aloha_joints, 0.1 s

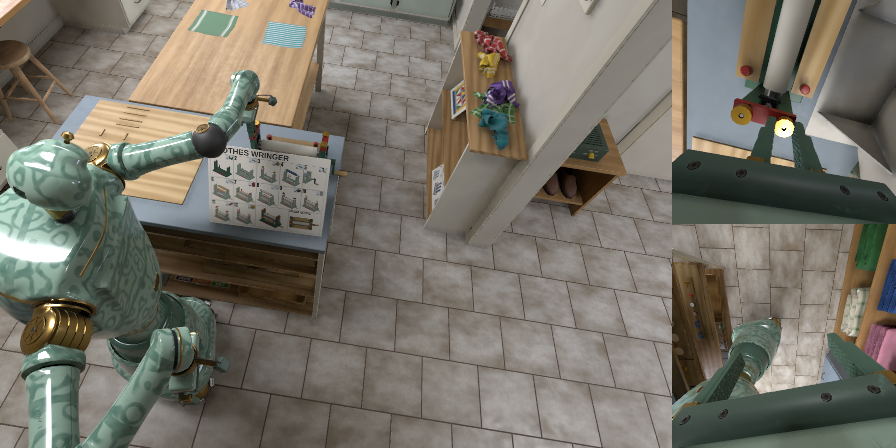R joints 123 76 -92 128 158 -132 102, 341 -331 273, 0 0 -100, 0 -100 0, 110. L joints 112 -4 98 83 -74 -102 -55, 461 523 208, 1 0 -100, -18 -98 0, 23. Torso joints 336. Base. Camera 561 -538 1219, 14 53 -84, 99 -12 9
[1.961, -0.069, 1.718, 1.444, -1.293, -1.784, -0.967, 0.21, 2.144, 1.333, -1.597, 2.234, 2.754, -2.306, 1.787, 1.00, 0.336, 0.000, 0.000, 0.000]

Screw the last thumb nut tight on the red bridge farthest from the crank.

[1.936, -0.068, 1.684, 1.440, -1.245, -1.826, -1.426, 0.00, 2.144, 1.334, -1.597, 2.234, 2.753, -2.306, 1.787, 1.00, 0.336, 0.000, 0.000, 0.000]
